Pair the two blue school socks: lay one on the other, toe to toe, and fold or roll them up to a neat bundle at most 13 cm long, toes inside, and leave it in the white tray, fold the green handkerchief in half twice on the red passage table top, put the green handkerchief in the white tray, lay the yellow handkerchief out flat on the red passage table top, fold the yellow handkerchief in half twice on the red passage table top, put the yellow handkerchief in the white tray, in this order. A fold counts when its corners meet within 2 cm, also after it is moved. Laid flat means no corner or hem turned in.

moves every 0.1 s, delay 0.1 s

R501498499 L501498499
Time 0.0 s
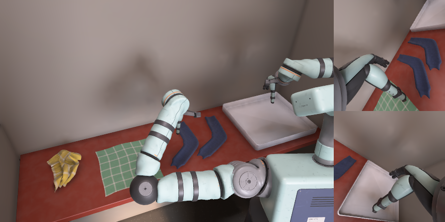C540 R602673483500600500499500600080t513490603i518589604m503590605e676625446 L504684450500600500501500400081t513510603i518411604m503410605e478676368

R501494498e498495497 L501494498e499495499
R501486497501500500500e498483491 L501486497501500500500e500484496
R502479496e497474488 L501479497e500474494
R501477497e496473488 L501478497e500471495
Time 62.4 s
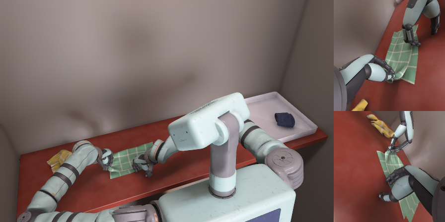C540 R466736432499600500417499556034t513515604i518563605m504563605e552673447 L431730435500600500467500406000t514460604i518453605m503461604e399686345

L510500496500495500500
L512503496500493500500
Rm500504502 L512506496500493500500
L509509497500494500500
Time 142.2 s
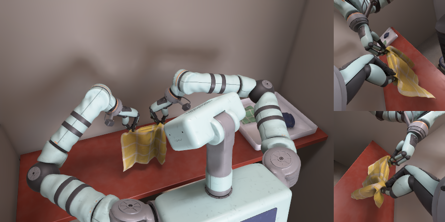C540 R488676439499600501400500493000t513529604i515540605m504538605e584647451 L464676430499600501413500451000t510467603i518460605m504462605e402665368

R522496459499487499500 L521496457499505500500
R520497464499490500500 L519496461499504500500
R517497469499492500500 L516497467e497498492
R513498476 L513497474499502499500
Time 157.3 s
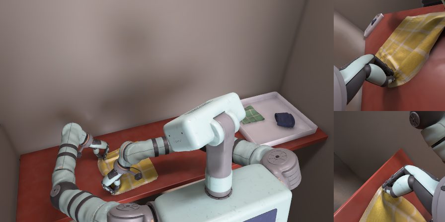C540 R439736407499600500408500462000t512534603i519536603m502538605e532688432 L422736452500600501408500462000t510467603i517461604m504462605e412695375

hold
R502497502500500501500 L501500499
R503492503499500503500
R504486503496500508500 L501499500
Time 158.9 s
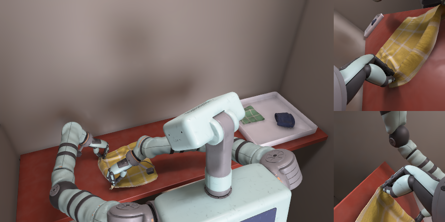C540 R441727410466593486414463464000t512533603i519536603m502538605e548700437 L422735453500600500408500462000t510467603i517461604m504462605e412694375

R509513502 L507499501
R512511503502500495500 L508499501
R514508503504500490500 L507499501
R512506502505500489500 L506499501
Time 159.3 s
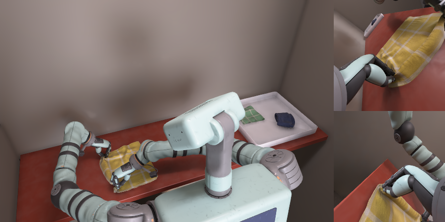C540 R446733411471595488412468464000t512533603i519536603m502538605e550701438 L425736454500600500408500462000t510467603i517461604m504462605e412695375

R510505502505500489500 L505499500
R507502501503500493500
hold
hold
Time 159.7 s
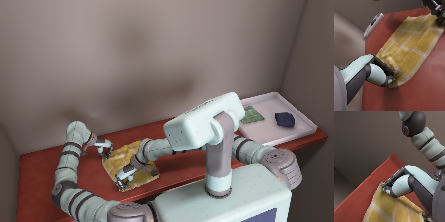C540 R449736412483598493409482462000t512533603i519536603m502538605e549697440 L426736454500600500408500462000t510467603i517461604m504462605e413695376

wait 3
R501498498
hold
hold
R501499499
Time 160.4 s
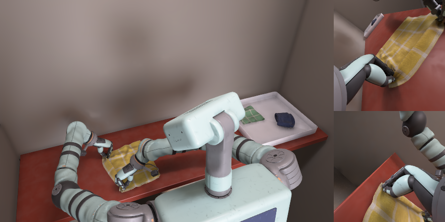C540 R449736412483598493409482462000t512533603i519536603m502538605e549697440 L426736454500600500408500462000t510467603i517461604m504462605e413695376

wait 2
R496499496502499495500 L500500499
R491500494504498490500 L500501499
R489501493505498489500 L499501498
R490502493505498491500 L498502498
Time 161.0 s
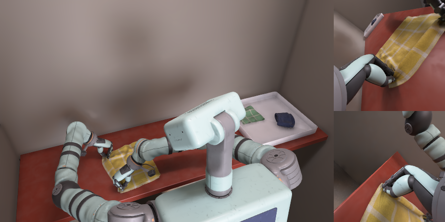C540 R447736411493600496409492460000t512533603i519536603m502538605e540691437 L426736454500600500408500462000t510467603i517461604m504462605e413695376

R494502495503498494500t502508498i498496498m501498499 L498502498t504490497i499507497m500502498
R497502498t501504500i499502500m501504500 L498502498t503496500i500499500m500496500
R497502499500500500500t501495501i500513502m500512501 L497502499t503504501i500489501m500490500
R497502499t501499501i500508501m500508500 L496501498t504501502i500492501m500492501
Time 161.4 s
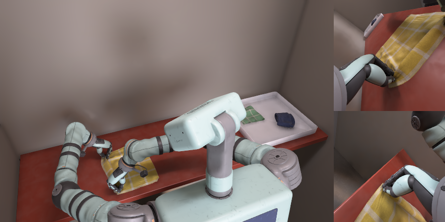C540 R444736409500600500409500458000t512533604i518540604m503541605e535689434 L425737453500600501408500462000t510467604i518458605m504459604e413695375

R497501499t501493501i500514501m501512500 L496501498t504507501i500487499m500486501
R497501499t501495501m501509501 L497501498t503505501i500491500m499490501
R498501499t501488501i499518501m502514501 L497501498t502513501i500487499m499485501
R498501499t501491501i499513501m501507501 L497501498i500492500m499490502
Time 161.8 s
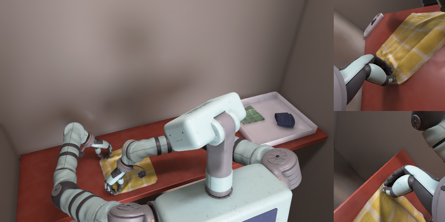C540 R442736408500600500409500458010t513529604i518552604m504553605e534689433 L423737453500600501408500462008t513468603i518447604m503448604e412695375

R498501499t501486500i498516499m501510500 L498501498t501518501i500488499m500485501
R498501499t501488500i499508499m500506500 L498501498t501517501i500497501
R498501499t501485500i500505500m500510500 L497501498t500520500i500498501m500485501
R498501499t500486500i501499501m499509500 L497501498t500519500i500500501m500486501
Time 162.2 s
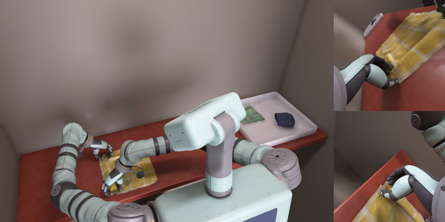C540 R441737408500600500409500458033t514518604i517566604m505562604e532689432 L422737452500600501408500462031t514481604i518438605m503438604e412694375

R498501499t500487499m499509500 L497501497t499514500i500498501m500487501
R498500499t499497500i501501501m499505501 L497501498t499499500m500491501
R500495499t500512500i500498501m500497501 L499498499t499493500m500495501
R501489500500501500500t500521499i500494500m500493500 L500494499499499501500t499492501m500499502
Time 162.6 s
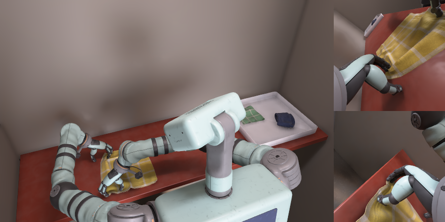C540 R439736407500600500409500458045t513509604i517564605m504569605e531689432 L420736452500600501408501462048t513492604i518435606m503428604e412694374

R502484501500506500500t501522497i500491498m500491499 L501490499500494501500m500502502
R504479501500512501500t499497501i500501500m500499500 L502487498500489500500i500501500m500506501
R506476503500516501500m500501501 L502485497500486500500m500508500
R509476506500517500500t499494502i500500501m500499501 L502484497500484500500t500498500i500504500m500502499
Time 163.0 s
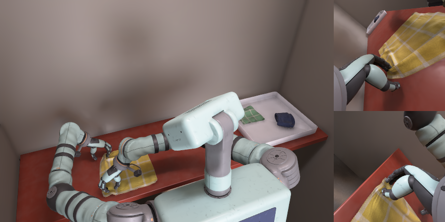C540 R440729408500600500405500470024t513524604i517560605m504562605e533683435 L420733452500600500413500451040t513486605i518436606m503430606e408693370

R514478511500518500500i500496500m500496500 L503483496500483500500t500495499i500506499m500506499
R517479516500518500500m500495500 L503482495500484500500t500495500m500506500
R520482519500518500500t500506499m500499500 L503481494500484500500t500496500i500503500m500505500
R522486520500518500500t500501500m500498500 L504481491500483500500t500497500m500505500
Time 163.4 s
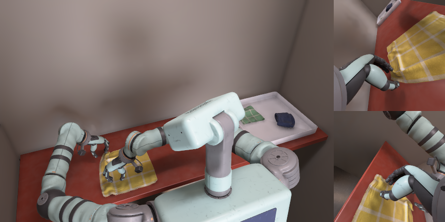C540 R446720414500600500400500497025t513521605i517558605m504559605e540675442 L421725450499600500428500430030t513482604i518441605m503437606e404690363

R523488521500517500500 L505481488500483499500i500501500m500501500
R523488521500517499500t500498500 L506481487500484499500t500493498i500505499m500503499
R522487521500518499500 L506482486500484500500t500499500i500502500m500501500
R522487521500518500500 L507483484500484500500t500494499i500504499m500503499
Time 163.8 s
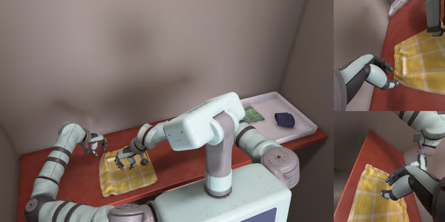C540 R456715424500600500403500525023t512522604i517558605m504558605e549670447 L423718445500600500449500414022t513477604i518444605m503440605e399685354

R523488521500518500500 L508484484500484500500t500502501i500498500m500502500
R523488521500518500500 L508485484500484500500
R522488521500518500500 L507485485500483499500
R522488521500518499500 L506486486500483499500t500502500
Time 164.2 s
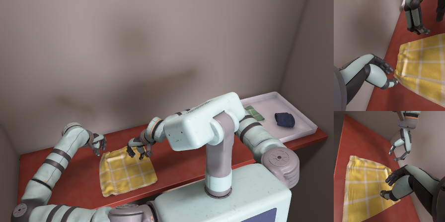C540 R465710434499600500414499551024t512521604i517558605m504558605e557664450 L425711438499600500472500404022t513478604i518444605m503442605e396679347

R521488520500517499500 L506487487500484500500
R520489519500517500500 L506488488500484500500
R518490517500518500500 L505489489500483500500
R516491514500518499500 L505489490500483500500
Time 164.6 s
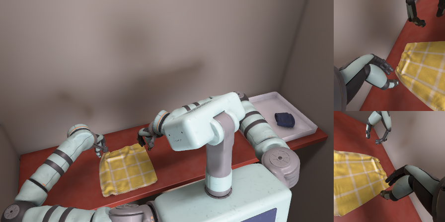C540 R474705443499600500431500572024t512521604i517558605m504558605e562658451 L428706433500600501497501400024t513479604i518443605m503443605e395672343

R514491512500518499500 L504490491499484499500
R511493510500516500500 L504492493500485499500
R507495505501510500500 L503495495500490500500
hold
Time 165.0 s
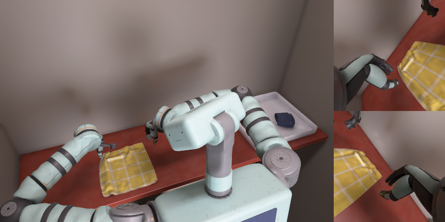C540 R479703448500600500451500587024t512521604i517558605m504558605e563652451 L429703430500600501521501402024t513479604i518443605m503443605e395669343

hold
hold
R495507506 L497507507500504500500t500495500i500504500m500504500
R489516513500499500500 L493515515500507500500
